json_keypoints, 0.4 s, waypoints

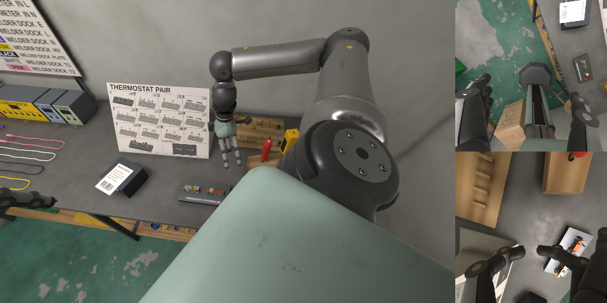R 388 -414 127, -1 1 -100, -82 57 1, 16, tips 0 -18 129, 23 103 129, 0 16 130, -23 102 130. L 398 102 402, 0 0 -100, 0 -100 0, 126, tips 0 76 145, 23 -74 147, 0 -74 147, -23 -74 147. Base. Head -52 52. Camera 100 -61 677, 38 -48 -79, -79 -62 0
{"right": {"points": [388.9, -414.4, 247.2, 402.7, -423.9, 127.0, 373.4, -403.4, 127.4], "thumb": [0.0, -17.7, 129.0], "index": [23.0, 102.6, 129.0], "middle": [0.0, 15.8, 130.4], "ring": [-23.0, 101.7, 130.1]}, "left": {"points": [398.2, 101.9, 522.1, 397.9, 29.0, 402.0, 397.8, 175.1, 402.1], "thumb": [0.0, 75.7, 144.9], "index": [23.0, -74.0, 146.6], "middle": [0.0, -74.0, 146.6], "ring": [-23.0, -74.0, 146.6]}, "base": [0.0, 0.0, 0.000], "head": [-0.907, 0.909]}

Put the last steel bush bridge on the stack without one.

{"right": {"points": [375.4, -468.3, 247.7, 379.1, -483.7, 127.5, 373.2, -448.8, 128.0], "thumb": [0.0, -18.1, 129.4], "index": [23.0, 102.7, 128.9], "middle": [0.0, 16.1, 130.5], "ring": [-23.0, 102.8, 128.8]}, "left": {"points": [398.3, 103.0, 522.0, 398.1, 29.9, 402.0, 398.0, 176.0, 402.0]}, "base": [0.2, 0.2, 0.000]}
